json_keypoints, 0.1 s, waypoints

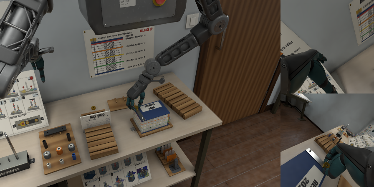R 85 -50 110, 1 0 -100, -22 98 0, 16, tips 16 32 123, 24 62 125, 6 64 124, -10 42 56. L 284 347 295, 0 0 -100, -100 0 0, 96, tips 15 12 123, 21 -106 124, 4 -106 125, -13 -107 122. Base. Camera -777 295 915, 73 -31 -61, -39 -92 0
{"right": {"points": [84.2, -50.5, 230.4, 89.0, -67.5, 110.3, 81.2, -32.5, 110.4], "thumb": [15.6, 31.9, 123.3], "index": [23.7, 62.0, 124.6], "middle": [6.0, 63.5, 124.2], "ring": [-9.9, 42.1, 56.3]}, "left": {"points": [283.7, 347.2, 415.1, 225.7, 347.1, 295.1, 341.7, 347.1, 295.1], "thumb": [15.1, 12.0, 123.1], "index": [21.1, -105.7, 124.2], "middle": [4.0, -106.2, 125.3], "ring": [-12.5, -106.9, 121.5]}, "base": [0.0, 0.0, 0.000]}

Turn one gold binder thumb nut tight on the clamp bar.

{"right": {"points": [84.8, -50.0, 231.1, 86.9, -59.8, 111.1, 84.7, -39.4, 111.1], "thumb": [18.7, 62.0, 109.7], "index": [21.2, 47.6, 119.3], "middle": [5.9, 49.0, 117.4], "ring": [-9.9, 42.5, 55.9]}, "left": {"points": [284.2, 347.4, 415.3, 226.2, 347.4, 295.3, 342.2, 347.4, 295.3]}, "base": [0.2, 0.2, -0.001]}
